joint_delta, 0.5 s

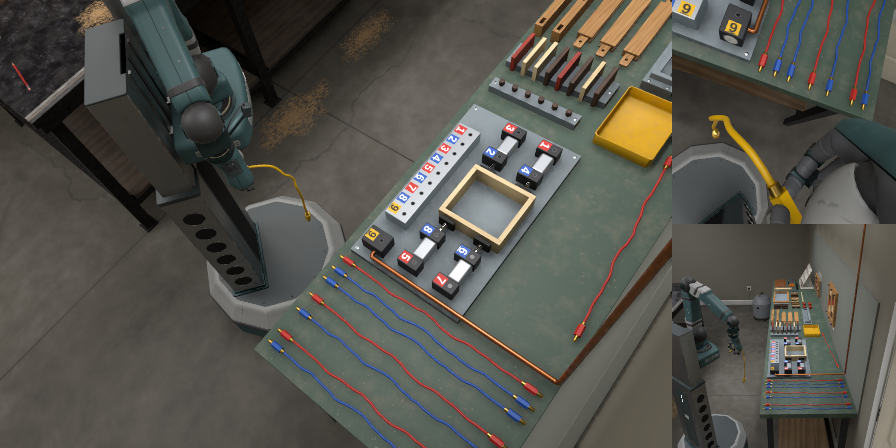R joints 79 -7 134 57 -1, 120 -242 1102, -13 64 -75, 16 -74 -66, 1, tips 19 35 106, 18 58 107, 6 45 63. Torso joints 694. Base. Camera 338 -1013 2100, -4 50 -87, 96 -22 -16

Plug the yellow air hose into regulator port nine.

R432636566276632499t503523485i505479485m500500500 B500500500
